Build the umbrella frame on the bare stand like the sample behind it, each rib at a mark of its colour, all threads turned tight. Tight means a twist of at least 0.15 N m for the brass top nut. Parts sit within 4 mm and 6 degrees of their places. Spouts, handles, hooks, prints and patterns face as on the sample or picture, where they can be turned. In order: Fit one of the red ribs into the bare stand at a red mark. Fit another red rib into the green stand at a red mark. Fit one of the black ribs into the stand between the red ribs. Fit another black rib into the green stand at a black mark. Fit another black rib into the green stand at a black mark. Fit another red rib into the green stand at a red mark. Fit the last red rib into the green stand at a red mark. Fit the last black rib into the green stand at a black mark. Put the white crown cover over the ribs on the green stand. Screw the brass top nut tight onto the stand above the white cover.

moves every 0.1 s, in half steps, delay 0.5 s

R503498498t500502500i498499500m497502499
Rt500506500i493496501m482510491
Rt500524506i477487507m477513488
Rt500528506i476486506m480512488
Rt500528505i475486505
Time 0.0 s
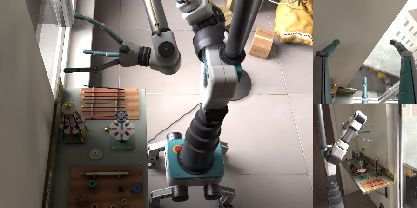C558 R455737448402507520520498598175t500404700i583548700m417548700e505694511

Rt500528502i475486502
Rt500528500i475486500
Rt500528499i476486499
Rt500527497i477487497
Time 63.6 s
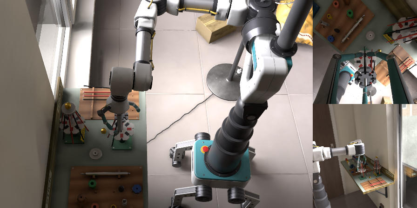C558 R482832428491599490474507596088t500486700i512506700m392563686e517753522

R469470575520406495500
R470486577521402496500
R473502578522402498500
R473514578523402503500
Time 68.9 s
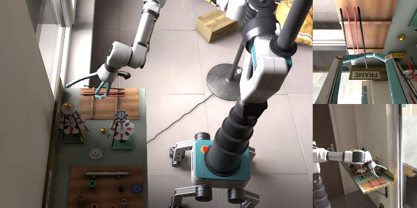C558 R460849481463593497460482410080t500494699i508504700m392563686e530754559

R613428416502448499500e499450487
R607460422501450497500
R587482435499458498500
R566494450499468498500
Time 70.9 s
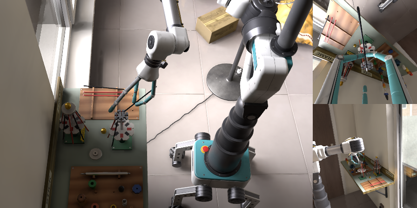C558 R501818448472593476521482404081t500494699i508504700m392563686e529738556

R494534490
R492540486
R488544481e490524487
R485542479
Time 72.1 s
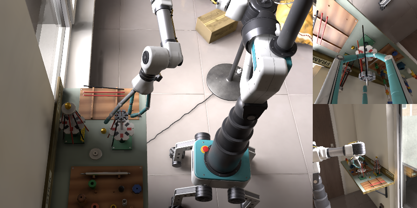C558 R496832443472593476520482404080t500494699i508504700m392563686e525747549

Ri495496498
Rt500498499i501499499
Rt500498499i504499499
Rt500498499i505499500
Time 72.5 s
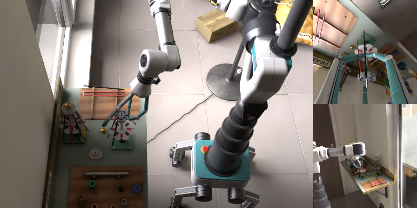C558 R495833442472593476520481404080t500494699i507505700m392563686e525748548

R502498499t500498499i506500501
Rt500496500i502501501
Rt500497500i500502500
Ri499502500
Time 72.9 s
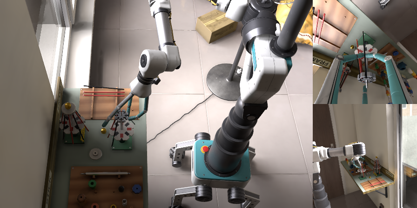C558 R495834442472593476520482404082t500491700i506505699m392563686e525748548

hold
hold
Ri501500500
hold
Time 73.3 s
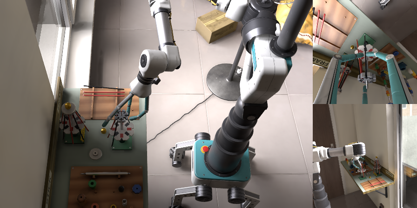C558 R495834442472593476520482404087t500487699i512505700m392563686e525748548

hold
R506488501
R509480506
R512478519500502500500
R510484531500506500500
R492492547500514500500
R465496561500522500500
R440498574502532499500
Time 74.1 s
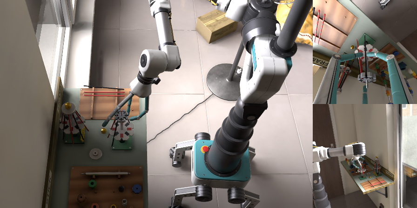C558 R495833442472593476520482404088t500486699i511506700m392563686e525747549

R423500580502538499500e524498544
R414512586500540500500e523504537
R411528588500542500500
R411556588500542500500
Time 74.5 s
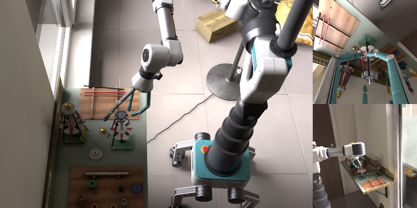C558 R495831449470593477516481403088t500486699i511506700m392563686e528746555

R411584588502542499500
R411608585503542501500
R415616583501540502500e501564497
R431612568501532502500
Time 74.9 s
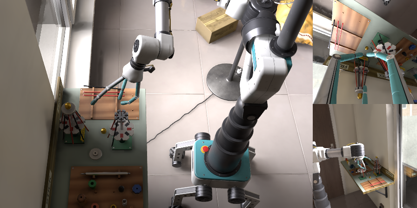C558 R482832463467593484494481402088t500486699i511506700m392563686e532747561

R449598550501524502500
R470568528501514502500
R487542513
hold
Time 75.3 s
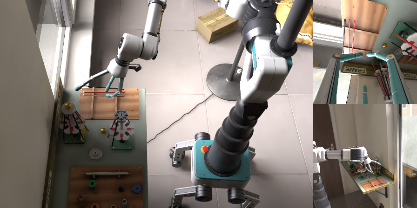C558 R466847479465593493470482406088t500486699i511506700m392563686e533756562

hold
hold
hold
R502506499500502500500
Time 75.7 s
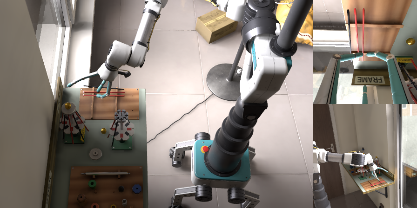C558 R458863488465594498458482411088t500486699i511506700m392563686e532764560

R502512499500504500500
R501516497
R501514494
R500510493
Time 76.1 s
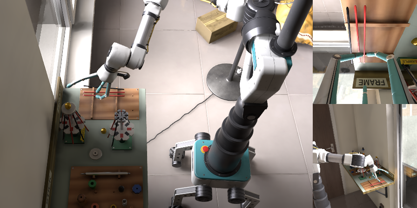C558 R457864488464593498457482411088t500486699i511506700m392563686e532765560

R502508492
hold
hold
hold
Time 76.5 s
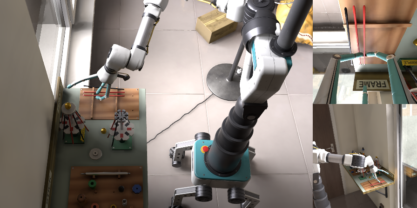C558 R457867488464593499456482412088t500486699i511506700m392563686e532766560

Rt500502501i496498500
hold
Rt500502501
Rt500504500i497498500
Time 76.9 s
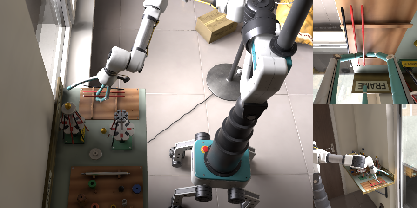C558 R457868487464593499456482412088t500486699i511506700m392563686e532767559

R502498499t500505500
hold
Rt500506499i497498499
Rt500507498i496497498
Ri496495497
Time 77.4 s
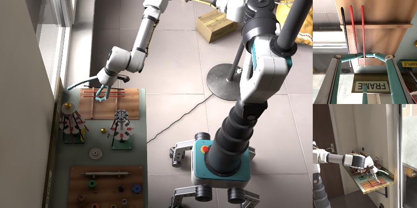C558 R457868487464593499456482412084t500489700i508504700m392563686e532767559

Rt500505498i496493497
Rt500503498i496491497
Rt500502498i497492498
hold
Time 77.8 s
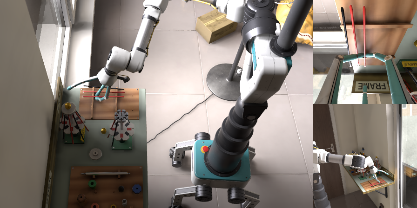C558 R457868488464593499456482412081t500493700i507505700m392563686e532767559

hold
R502490499
R502480499
R502452499e501472509
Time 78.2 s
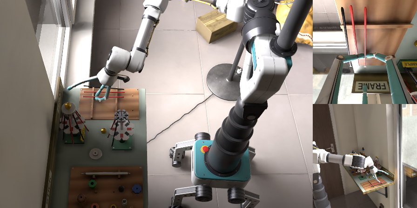C558 R457868488464593499456482412080t500493700i507505700m392563686e532767559

R502424496500502500500e499454510
R505394485499508498500e496440505
R514376470500518496500e487436490
R526364439500536488500e472432458
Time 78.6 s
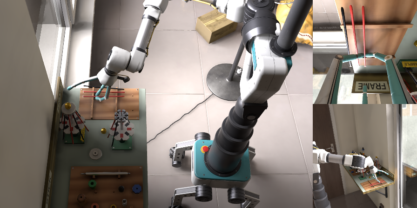C558 R457868488464593499456482412081t500492699i507504700m392563686e532767559

R537362411498554482500e456428421
R546358387495570477500
R551360377494580475500
R556362374491584475500
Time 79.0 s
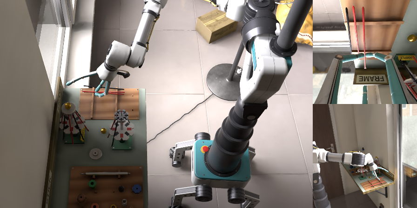C558 R458855487464593499453482413081t500492699i507504700m392563686e531758560

R556364374488584477500
R557378376485584479500
R558398377481586481500e489452413
R559432379478586483500e493468431
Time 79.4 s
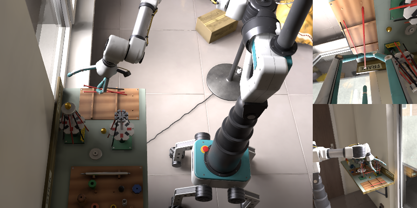C558 R464832473475597507427486433081t500492699i507504700m392563686e523746545

R558460380477586486500e496482444
R560482383475584490500
R556492388474580492500
R548496407478566495500
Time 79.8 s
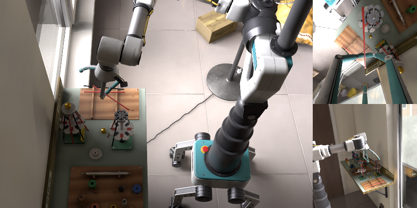C558 R474810451492599508403494477081t500492699i507504700m392563686e519737527

R537502430485550498500
R523514458490530499500
R512528478
R505534492
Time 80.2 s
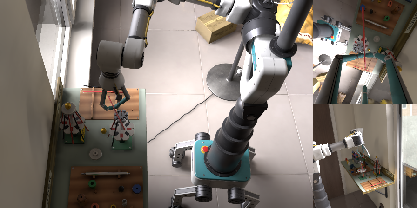C558 R484803430501600496404502528081t500492699i507504700m392563686e518735518

R503530498
R503520498
hold
hold
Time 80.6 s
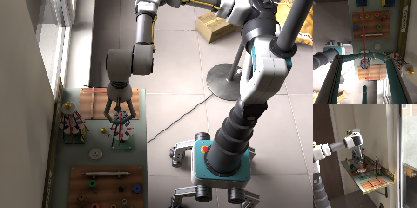C558 R490804419500599487415507553081t500492699i507504700m392563686e517736516

R501498497
hold
hold
R500502500500496500500
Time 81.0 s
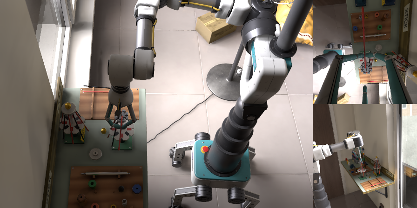C558 R490809418500599486416507553081t500492699i507504700m392563686e517739516

R501506502500492500500
R501510502500492500500
R501510502
R502510499
R503512498
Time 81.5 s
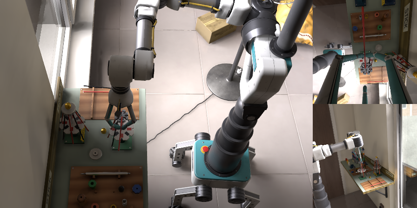C558 R490810418500599486415507553081t500492699i507504700m392563686e517739516

R502516496
R503520493e499508494
R502526492e500506496
R502532492e499512494
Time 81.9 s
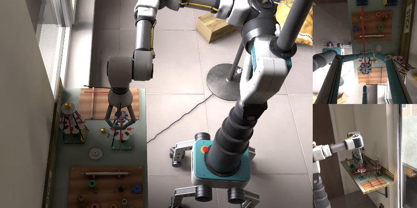C558 R489811419500599486414507550081t500492699i507504700m392563686e517740517

R502540496
R501544502
R501546506
R502546511
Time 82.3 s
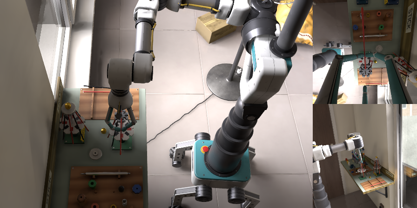C558 R490815418500599486414507550081t500492699i507503700m392563686e517741516

R502544515
R503544520
R501538525
R502536529
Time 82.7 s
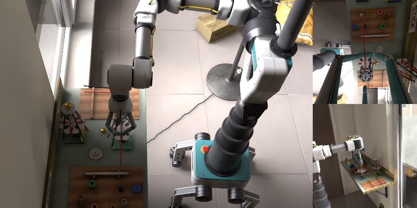C558 R489822418500599486414507550081t500492699i507503700m392563686e516745516

R501526528
R500518523
R501510513
hold
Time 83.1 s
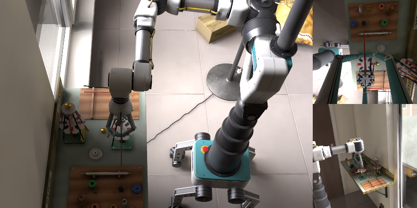C558 R490830421500599486414507550081t500492699i507503700m392563686e517750519

hold
hold
Rt500497500i503502500
Rt500498499i503502499
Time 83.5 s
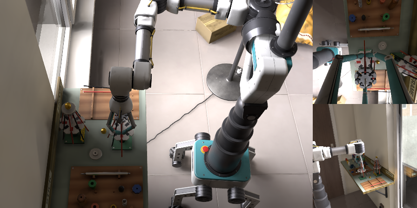C558 R489834426500599486414507550081t500492699i507503700m392563686e517752523

Rt500498499
Rt500496500i503502500
Rt500497501
Ri501501501
hold
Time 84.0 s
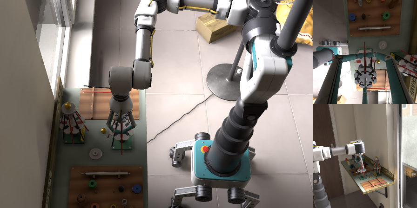C558 R489834426500599486414507550084t500490699i509505699m392563686e517752523

hold
hold
R502492492
R502480487
R503454475501496502500e497470476
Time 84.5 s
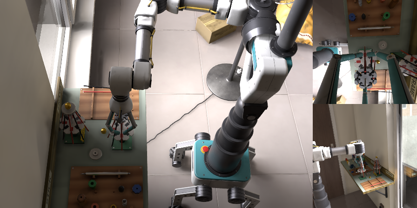C558 R489834426500599486414507550088t500487699i511506700m392563686e517752523

R503424470503490501500
R501396476508474502500
R496382493513460502500
R483388527518444503500
R470410563522434505500
R458460596521428508500
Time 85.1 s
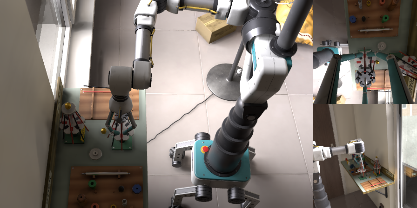C558 R489828423500599486413507548088t500487699i511506700m392563686e517748520

R449512616521426511500e506496560
R445564628522424512500
R444598631521424515500
R445616632518424517500
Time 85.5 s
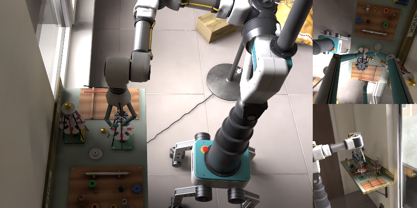C558 R487810427501600496402502522088t500487699i511506700m392563686e517738517

R446624634514426519500e522554601
R447626636514426522500
R449626635512426523500
R451626631507426524500
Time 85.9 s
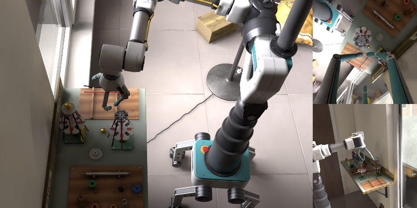C558 R477817448493600506403495478088t500487699i511506700m392563686e519739528

R453624625505430523500
R462616606503440520500e552558588
R472600581502456515500
R483570545502474511500
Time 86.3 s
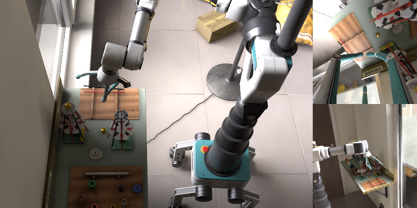C558 R466838472478597508423488438088t500487699i511506700m392563686e524749546

R491540520501488506500
R499518503
R502504499500498500500
hold
